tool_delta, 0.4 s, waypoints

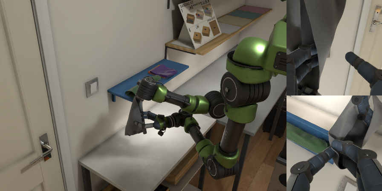R -3 707 1233, -23 77 60, -36 50 -78, 0, tips 0 -5 146, 12 4 147, -12 5 148. L -15 814 1175, -96 5 27, -27 0 -96, 37, tips 0 27 146, 12 -27 147, -12 -27 147. Camera 1093, 1 50 87, 100 -1 0

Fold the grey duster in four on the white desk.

R500500500t500513494i500490495m500487494 L526505494500503500499t500500500i500500500m500500500
